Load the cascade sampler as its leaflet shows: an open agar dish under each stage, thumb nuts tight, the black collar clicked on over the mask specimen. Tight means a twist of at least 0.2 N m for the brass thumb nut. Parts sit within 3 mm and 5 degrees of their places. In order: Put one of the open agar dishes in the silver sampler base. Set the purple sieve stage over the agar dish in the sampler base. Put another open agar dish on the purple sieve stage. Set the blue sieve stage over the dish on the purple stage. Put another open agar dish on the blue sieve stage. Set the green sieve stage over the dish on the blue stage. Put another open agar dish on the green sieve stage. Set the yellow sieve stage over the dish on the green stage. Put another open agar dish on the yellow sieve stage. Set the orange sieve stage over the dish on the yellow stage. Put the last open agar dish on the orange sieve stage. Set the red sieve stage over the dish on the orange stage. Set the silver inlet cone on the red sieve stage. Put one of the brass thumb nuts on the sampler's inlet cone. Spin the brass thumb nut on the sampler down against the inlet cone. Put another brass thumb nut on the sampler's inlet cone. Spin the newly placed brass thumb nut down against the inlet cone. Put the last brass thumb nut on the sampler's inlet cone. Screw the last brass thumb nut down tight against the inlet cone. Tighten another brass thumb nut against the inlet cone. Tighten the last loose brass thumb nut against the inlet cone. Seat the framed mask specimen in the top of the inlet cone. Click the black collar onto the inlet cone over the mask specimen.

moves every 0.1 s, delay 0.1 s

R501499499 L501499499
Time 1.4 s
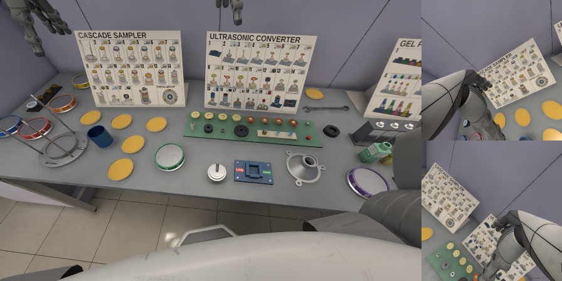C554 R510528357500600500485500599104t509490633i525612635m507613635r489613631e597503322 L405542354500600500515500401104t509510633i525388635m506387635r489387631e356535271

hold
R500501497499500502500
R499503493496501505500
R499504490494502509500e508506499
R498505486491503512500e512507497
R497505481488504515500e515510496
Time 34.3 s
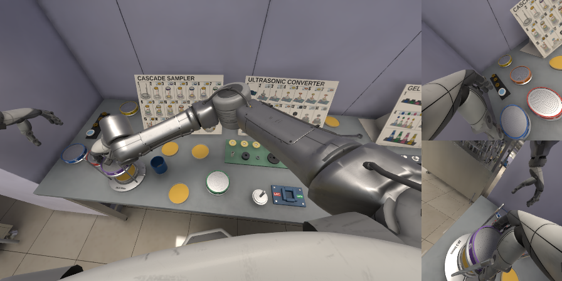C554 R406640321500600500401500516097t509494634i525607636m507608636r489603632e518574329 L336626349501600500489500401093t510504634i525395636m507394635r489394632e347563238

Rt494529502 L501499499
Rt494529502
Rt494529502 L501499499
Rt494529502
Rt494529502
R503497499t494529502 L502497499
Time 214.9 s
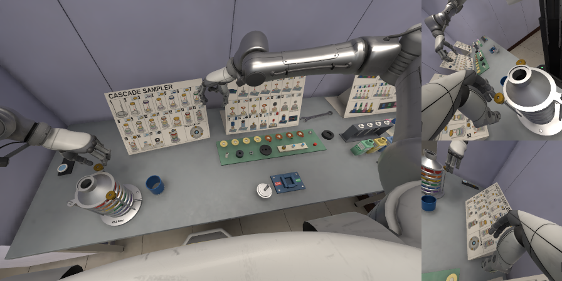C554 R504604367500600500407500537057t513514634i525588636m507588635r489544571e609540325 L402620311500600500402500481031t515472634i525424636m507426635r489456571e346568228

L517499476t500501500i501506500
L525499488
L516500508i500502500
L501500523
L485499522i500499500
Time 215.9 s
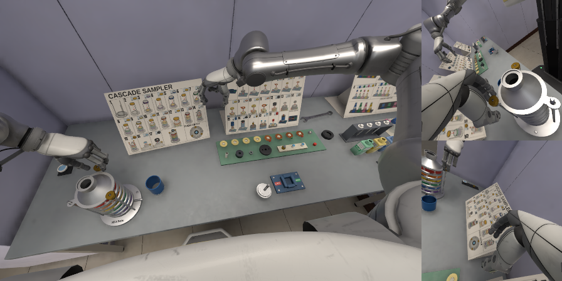C554 R504603367500600500407500537057t513514634i525588636m507588635r489544571e609539326 L404619306500600500402500481032t515472634i526424636m507424636r489456571e345564224

L516499509i500502499
L501500523
L486500521i500499501
L478499509t501494499
L485498489t500498500
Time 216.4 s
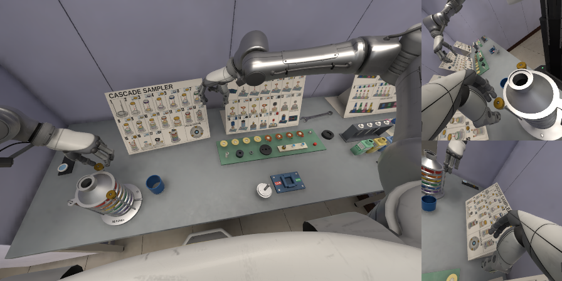C554 R504604367500600500407500537057t513514634i525588636m507588635r489544571e609539326 L405619311500600500402500482030t515473634i526427635m507426635r489456571e346567229

L501498475
L517499476i500506499
L524500488i500507499
L516500508i500502499
L502499523t500501500i500499500
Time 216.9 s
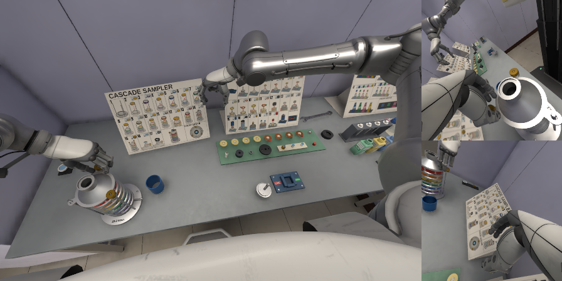C554 R504603367500600500407500537057t513514634i525588636m507588635r489544571e609539327 L409619305500600500402500482030t515473635i526427636m507426635r489456571e345564225

L486499522t501497499
L478499509t501494499i500499500
L485498488
L501498475t500499500
L516499476i500506499
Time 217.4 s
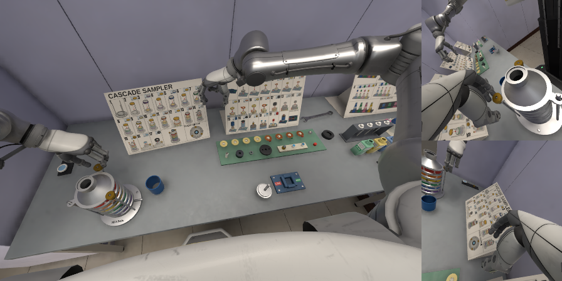C554 R504603366500600500407500537057t513514634i525588636m507588635r489544571e609539325 L403619308501600500402500481032t515472634i526420636m507426635r489456571e345565226

L524499488t500501500i500507499
L517500508i500502500
L503500522i500499500
L492499517
L488499504t501493499i500499500
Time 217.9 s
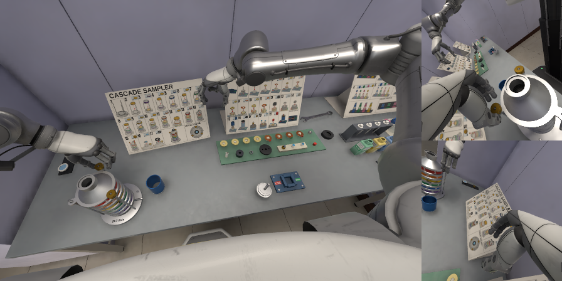C554 R504603367500600500407500537057t513514634i525588636m507588635r489544571e610540326 L408619310500600500402500481034t514477635i526427635m507426635r489456571e346567229

L493498492
L501498488t500499500
hold
L502499498
hold
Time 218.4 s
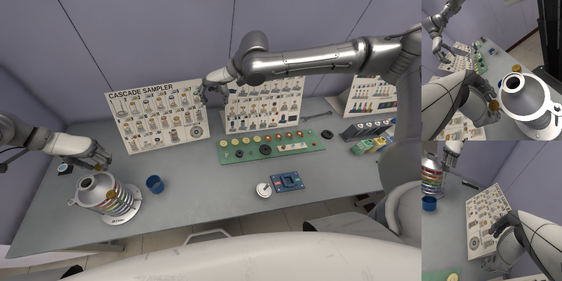C554 R504603367500600500407500537057t513514634i525588636m507588635r489544571e609539326 L406619307500600500402500482030t515472634i526426635m507426635r489456571e345565226

hold
L493499507
L487499512
L492499498
L502500481500501501500
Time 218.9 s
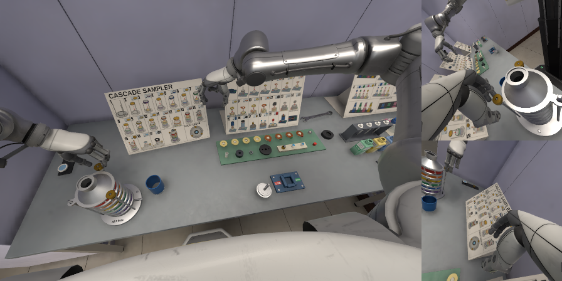C554 R504603367500600500407500537057t513514634i525588636m507588635r489544571e609539326 L403619310501600500402501482032t515472634i526422636m507426635r489456571e345566228

L516500478i500506499
L524499488i500507499
L517499507i500502500
L502499522i500499500
L485499522
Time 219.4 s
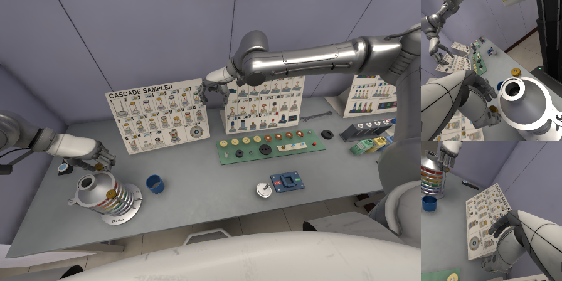C554 R504603367500600500407500537057t513514634i525588636m507588635r489544571e609540327 L409619308499600500402499482035t514478635i526428635m507426635r489456571e346566228

L477499510t501493499
L486498489
L501498474t500499500
L516499476t500501500i500505500
L525499488t500501500i499506499
